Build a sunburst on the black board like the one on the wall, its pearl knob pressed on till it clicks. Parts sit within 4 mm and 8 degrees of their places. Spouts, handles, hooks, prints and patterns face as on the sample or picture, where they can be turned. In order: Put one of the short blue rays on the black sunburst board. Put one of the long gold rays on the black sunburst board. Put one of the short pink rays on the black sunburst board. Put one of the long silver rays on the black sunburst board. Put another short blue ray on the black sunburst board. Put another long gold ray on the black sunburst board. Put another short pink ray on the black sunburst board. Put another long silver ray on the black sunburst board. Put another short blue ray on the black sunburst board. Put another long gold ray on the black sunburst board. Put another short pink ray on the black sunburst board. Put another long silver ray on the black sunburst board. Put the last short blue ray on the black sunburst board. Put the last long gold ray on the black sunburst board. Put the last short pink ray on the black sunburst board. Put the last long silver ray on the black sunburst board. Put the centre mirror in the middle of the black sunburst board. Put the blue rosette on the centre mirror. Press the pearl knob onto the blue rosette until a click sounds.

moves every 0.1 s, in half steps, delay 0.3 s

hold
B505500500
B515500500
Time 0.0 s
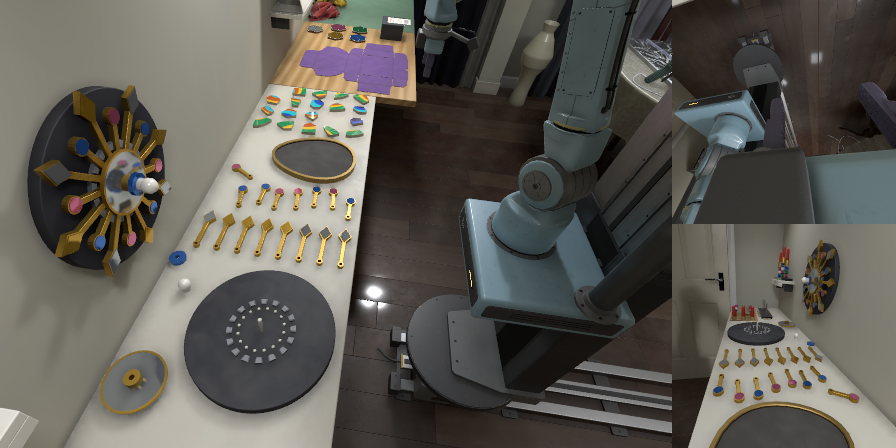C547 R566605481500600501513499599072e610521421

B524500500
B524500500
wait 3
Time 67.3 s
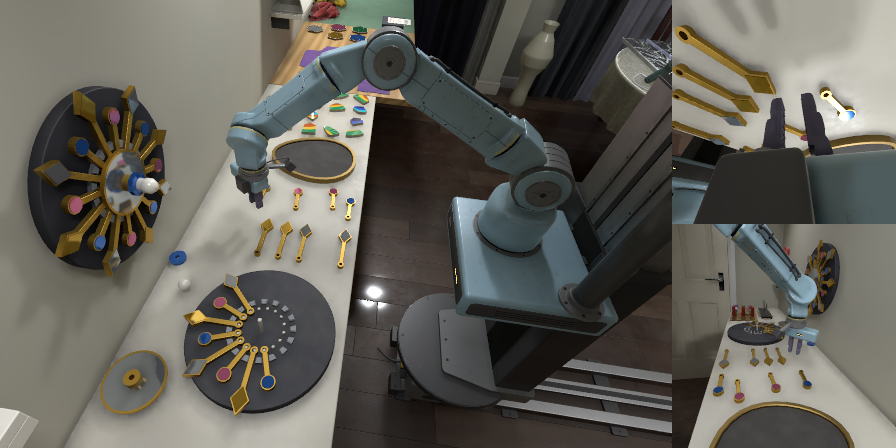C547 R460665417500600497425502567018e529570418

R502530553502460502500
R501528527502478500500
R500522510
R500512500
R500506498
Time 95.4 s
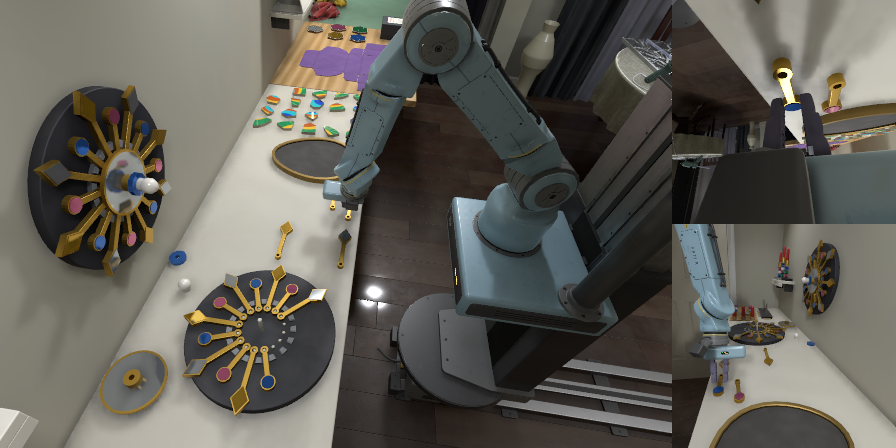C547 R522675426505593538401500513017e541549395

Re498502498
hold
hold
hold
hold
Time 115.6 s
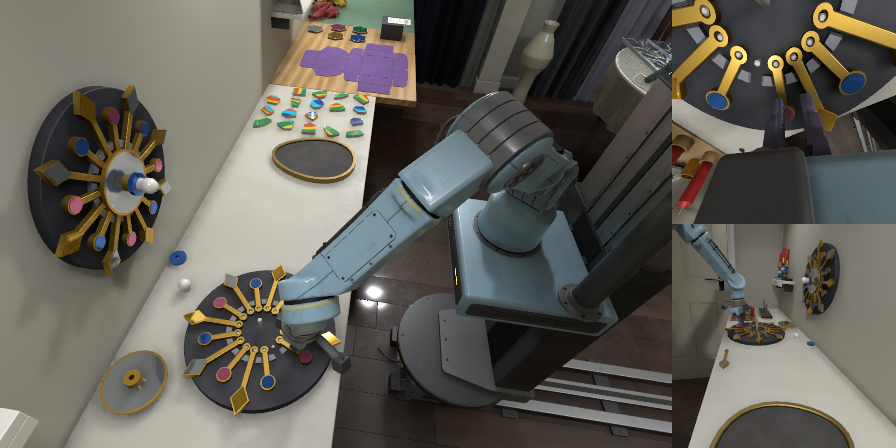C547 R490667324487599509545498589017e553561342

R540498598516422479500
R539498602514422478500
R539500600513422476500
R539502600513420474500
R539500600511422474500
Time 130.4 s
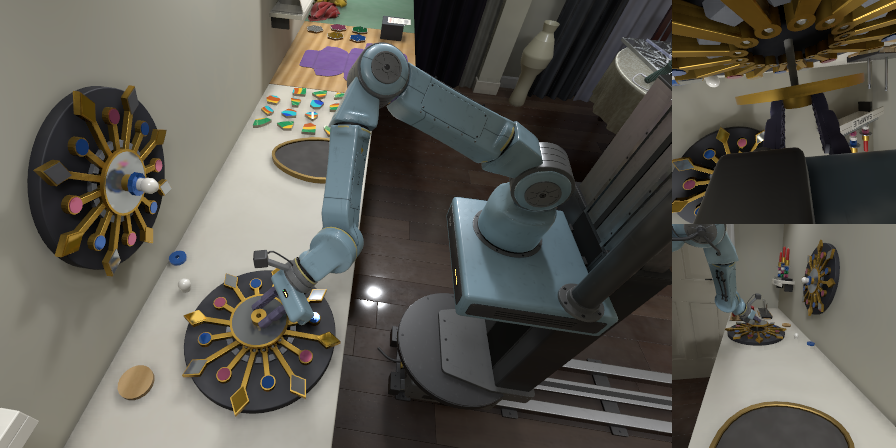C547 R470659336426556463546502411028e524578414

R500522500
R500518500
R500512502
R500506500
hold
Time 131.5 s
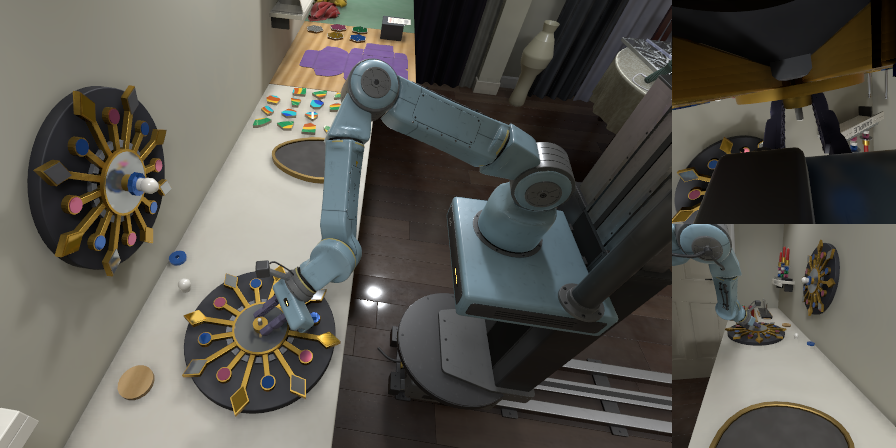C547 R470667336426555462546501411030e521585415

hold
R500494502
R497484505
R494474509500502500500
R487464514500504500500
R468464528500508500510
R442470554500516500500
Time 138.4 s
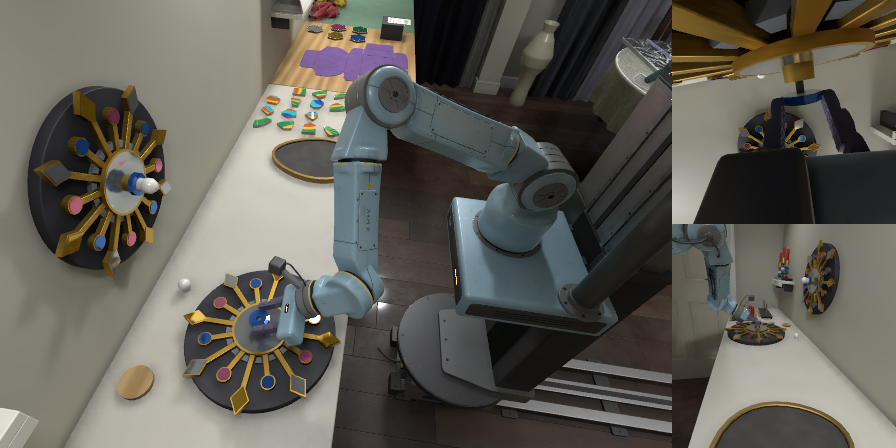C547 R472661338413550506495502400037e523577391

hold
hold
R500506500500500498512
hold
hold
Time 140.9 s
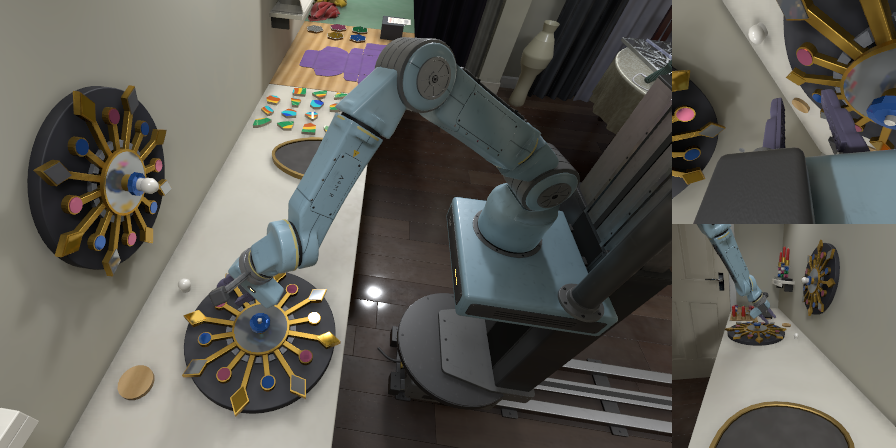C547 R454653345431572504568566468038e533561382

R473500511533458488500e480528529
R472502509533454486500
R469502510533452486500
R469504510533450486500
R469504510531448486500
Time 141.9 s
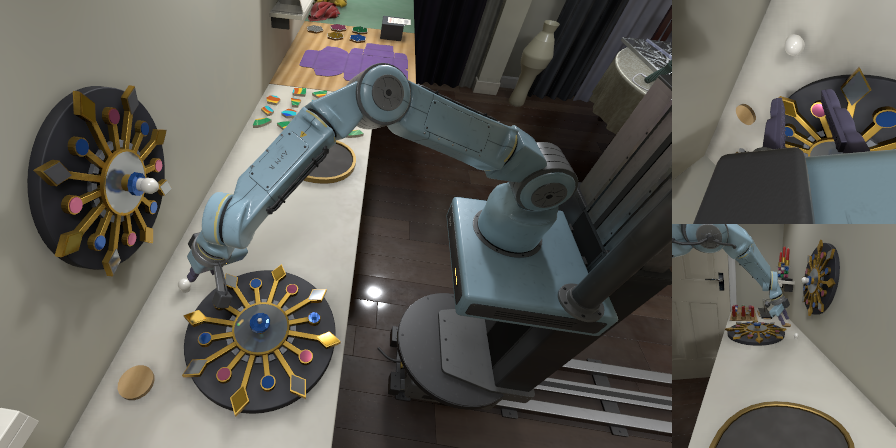C547 R437654351451587503563533571038e522579396

R467538514527438485500e483598484
R473550511518452489500e488572469
R483550505511468494500
R494538501
R500524500502496500500
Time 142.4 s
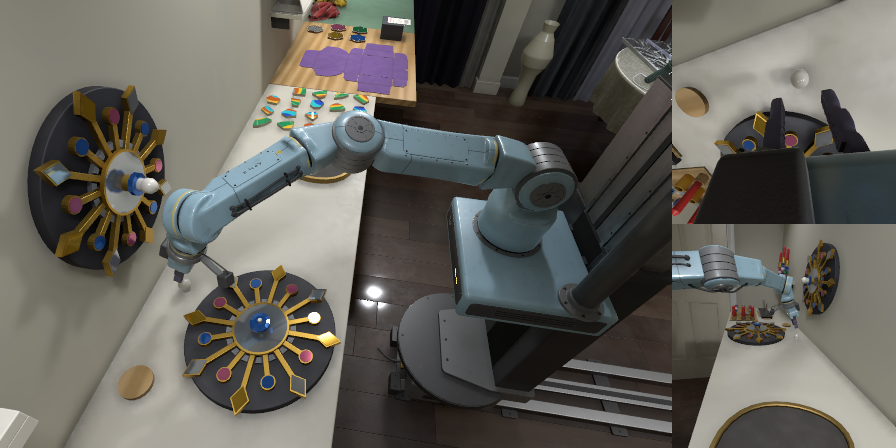C547 R428661355464593502515503599038e515604398

R500512500
hold
hold
hold
R498506502
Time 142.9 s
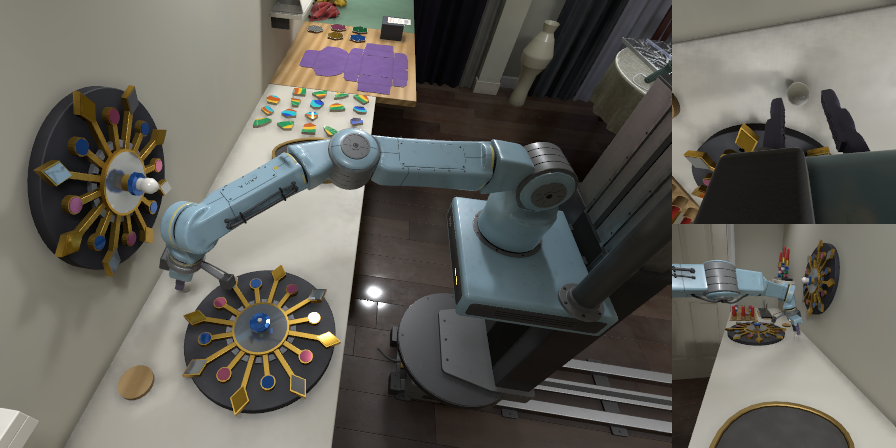C547 R427669355465594502504500600038e514611395

R495512503
R495518503
R498520502
R498522502
R498520500
R500514500
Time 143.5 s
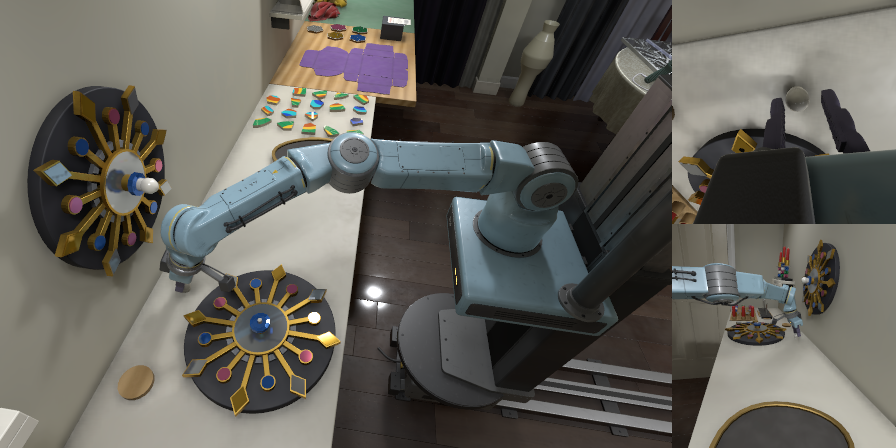C547 R426672356465594502505500600038e514613394

R500508500500500500463
hold
hold
hold
hold
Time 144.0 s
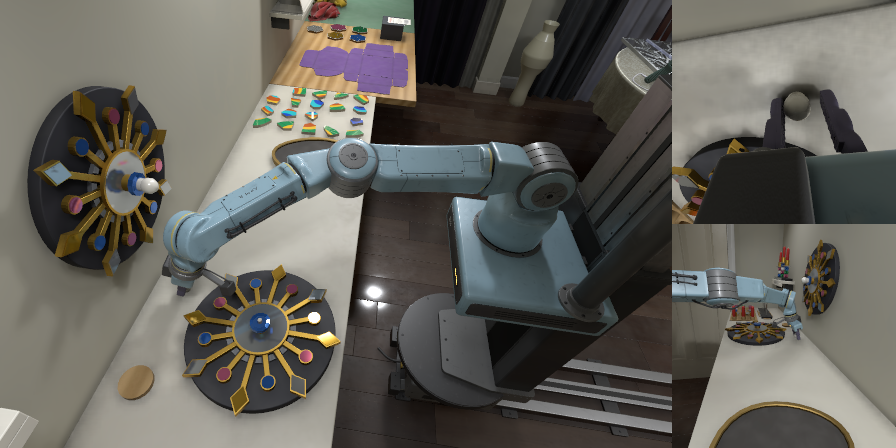C547 R425676356465594502505500600032e514616393

hold
R500496500
R500482500
R502464498
R512436492
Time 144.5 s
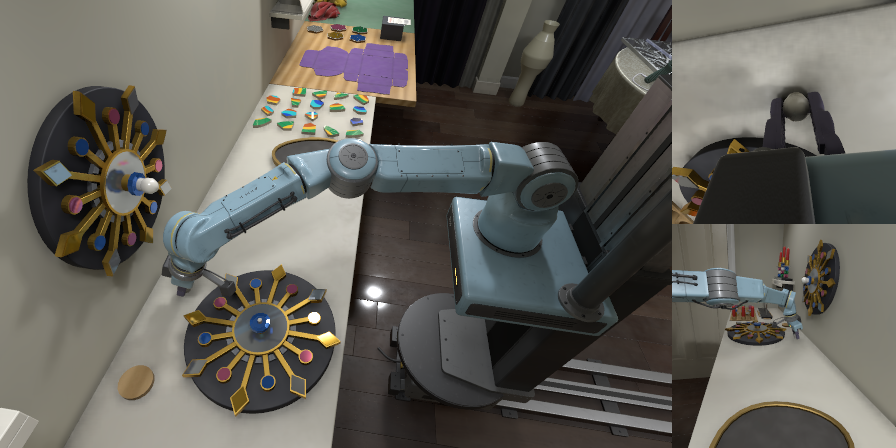C547 R425676356465594502505500600024e514616393

R525416485
R551416471
R574438458500500498500
R594462447
R607482442
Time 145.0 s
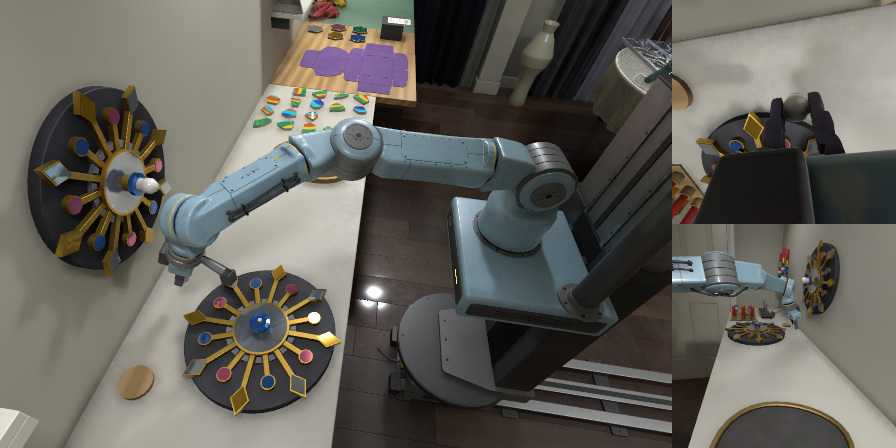C547 R429660354465594502505500600024e515607396

R614496439e517444507
R612504437e515454495
R599510444e511466486
R578516456
R548520473
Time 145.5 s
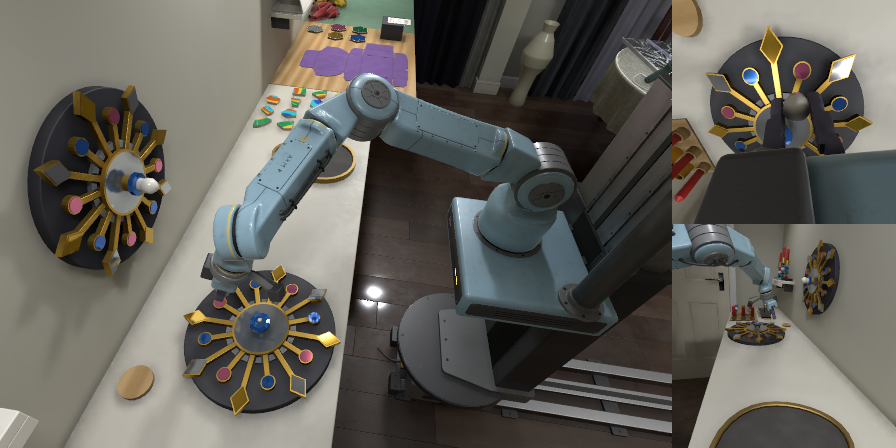C547 R456653339465594502505499600024e519587402

R525520485
R509516494
R502508498
R500504500
hold
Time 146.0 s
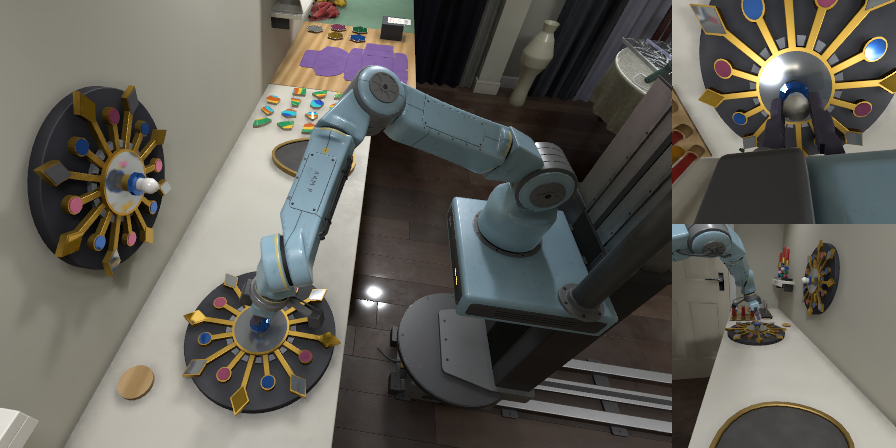C547 R471657331465594502505500600024e521582399

hold
hold
R500504500500500502500
R500510498497500504500
R500512498
R500510500
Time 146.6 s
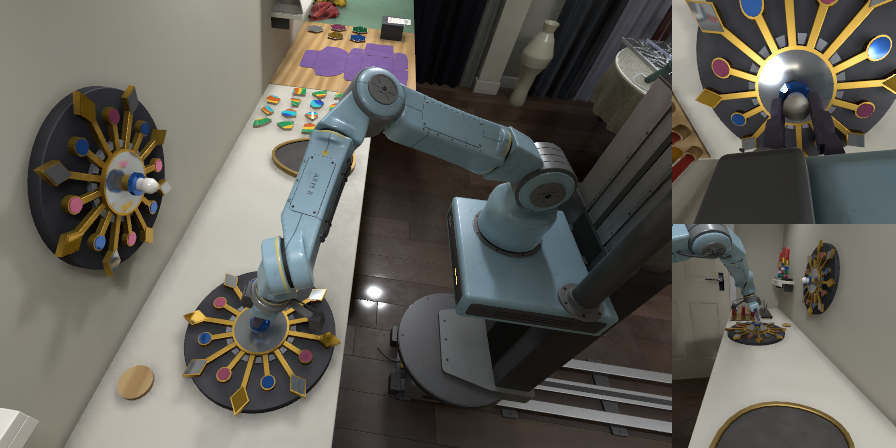C547 R471658330465594502505500600024e521583399

R500510500
R500512500
R498516500
R496520501
R496528501
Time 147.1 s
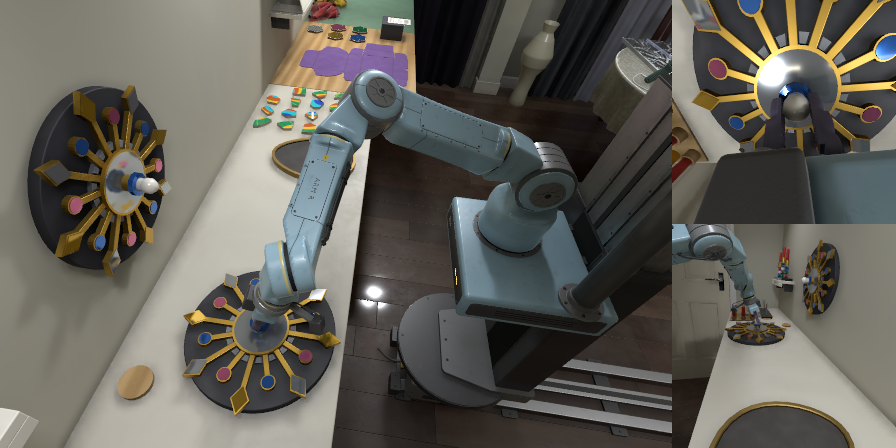C547 R471661330464593501505501600024e520584399

R496534501
R494534501
R494536501
hold
hold
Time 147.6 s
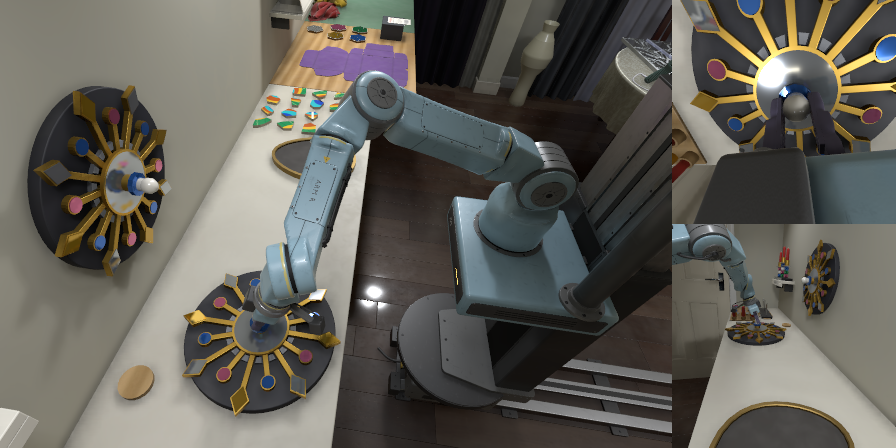C547 R471661330463593502505500600024e520584398

R496524501
R498514500
R498506500e496510507
R500500500
R500496500
hold
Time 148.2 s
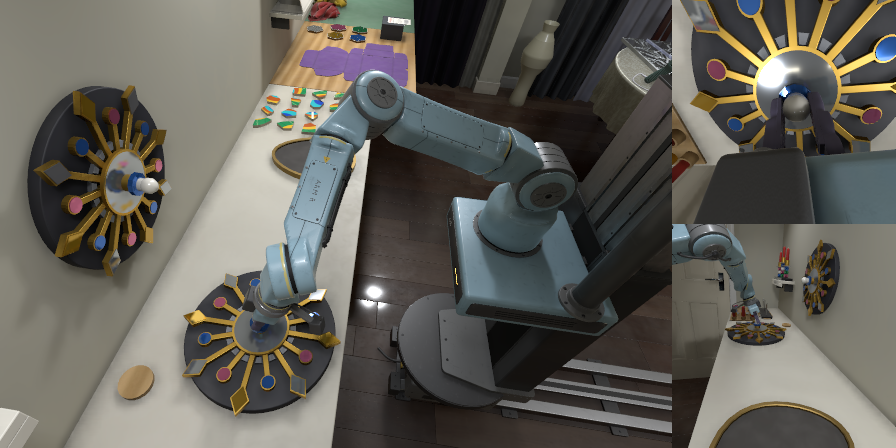C547 R471662330463593502505500600024e520584398

hold
R500496500498500500513
hold
hold
hold
R500494500
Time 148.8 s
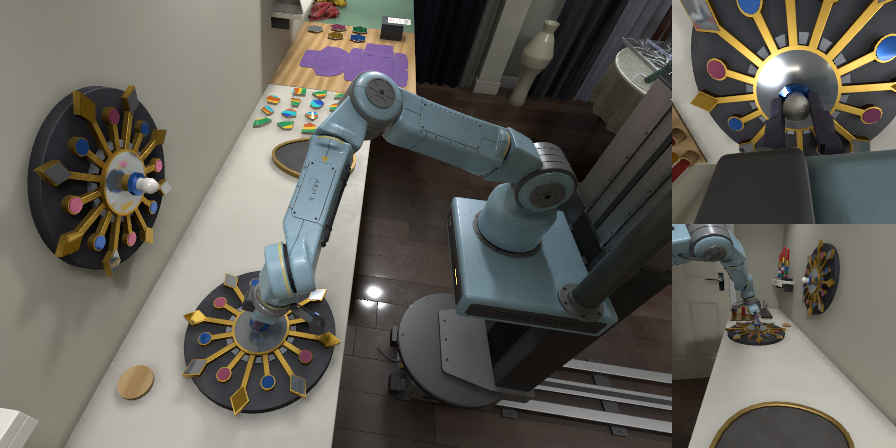C547 R471661330464593501504501600027e520584399

R499486496
R499468494
R501450494
R502436519501500494500
R505430556499500484500e517466550
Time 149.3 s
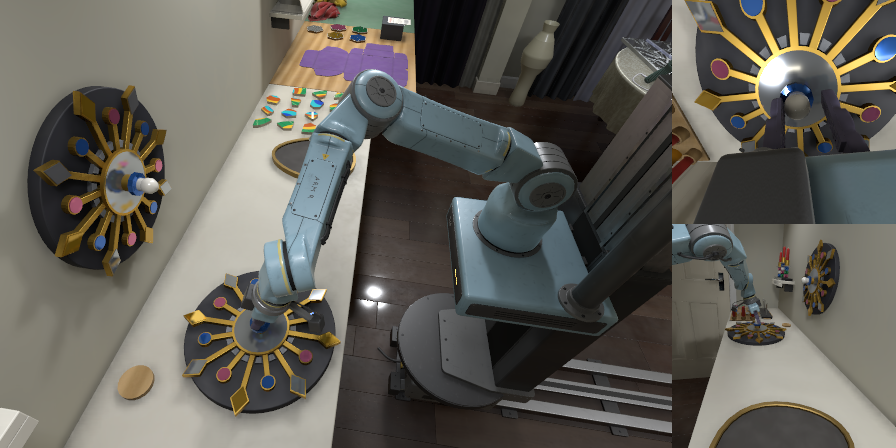C547 R471660330464593501505501600037e520583399

R508434591499500473500e519472579
R510452616498500467500e521482590
R511464620499500465500e522488586
R511472608500500469500e519494571
R508478581501500476500
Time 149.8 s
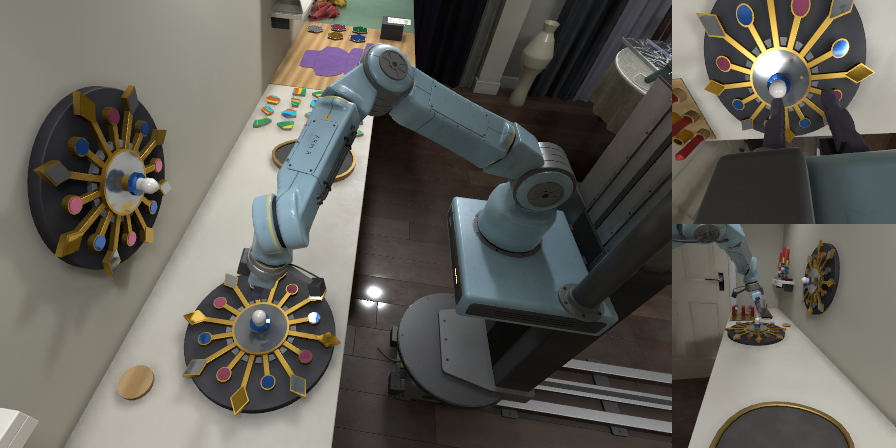C547 R472644340474597501505501600037e524575408

R504488552499500484500
R502494531500500492500
hold
hold
hold
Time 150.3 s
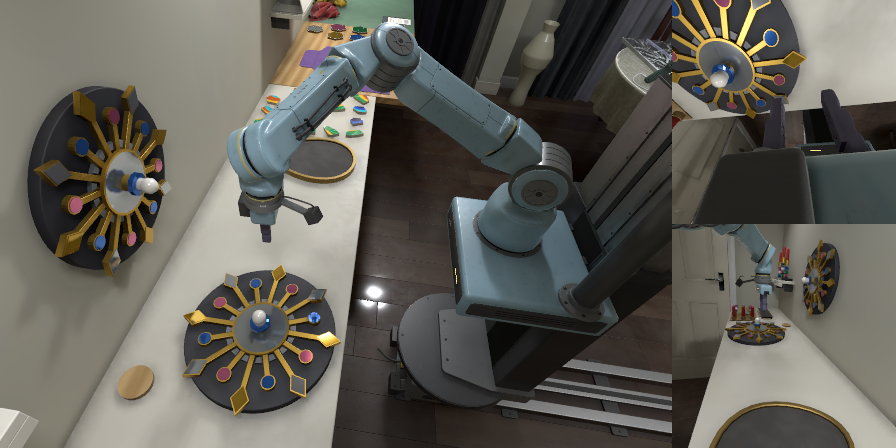C547 R474636365498600500505500600037e529573424

hold
hold
hold
hold
hold
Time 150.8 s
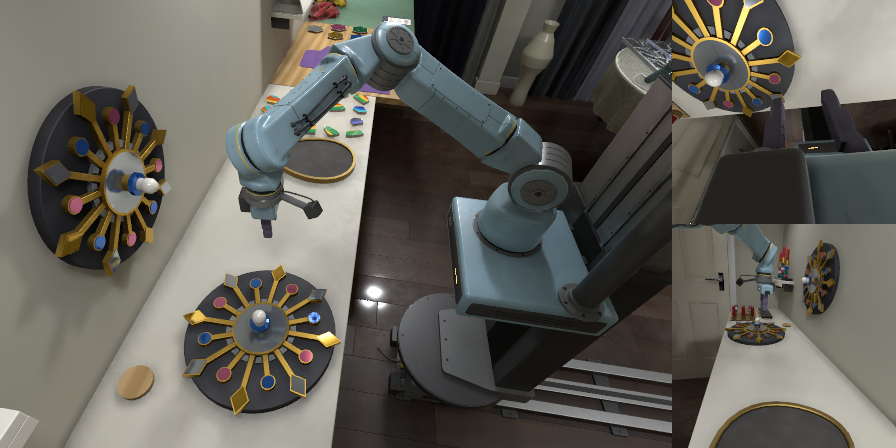C547 R475636366499600500505500600037e529573425

hold
hold
hold
hold
hold
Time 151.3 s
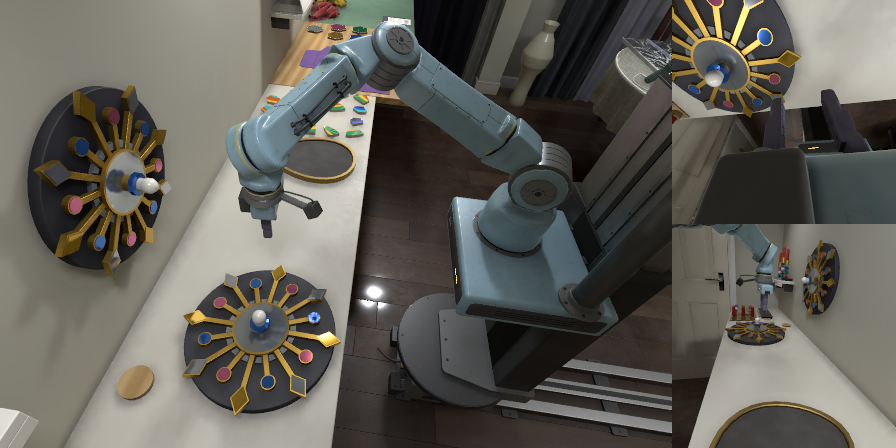C547 R475636366499600500505500600037e529573425

done
